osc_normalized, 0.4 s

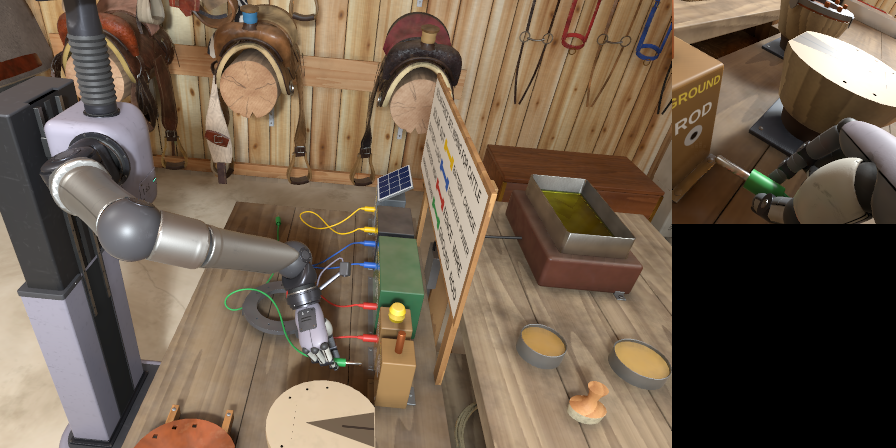R 572 -311 71, 46 2 -89, 2 -100 -1, 4, tips 14 28 104, 13 51 105, 6 38 54, -8 36 48. Base. Camera 564 -913 759, -1 84 -54, 100 6 7

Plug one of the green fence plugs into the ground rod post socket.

[0.044, -0.026, -0.032, 0.002, -0.006, -0.016, 1.00, -0.003, -0.006, 0.000, -0.003, 0.004, 0.000, 0.000, 0.000, 0.000, 0.000, 0.011, -0.003, 0.000, 0.000, 0.000]
